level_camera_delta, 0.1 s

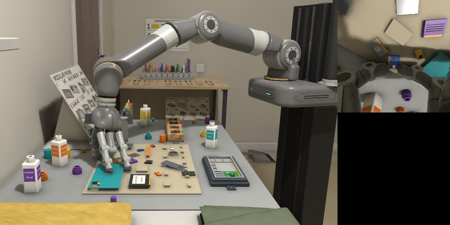R -209 398 1028, -8 99 -10, 57 -3 -82, 15, tips 0 -21 158, 30 121 160, 0 17 160, -30 121 160. Camera 407, 0 23 97, 100 -2 0

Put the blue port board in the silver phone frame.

R500501499500500500499t500499500i500503497m500499500r500503497
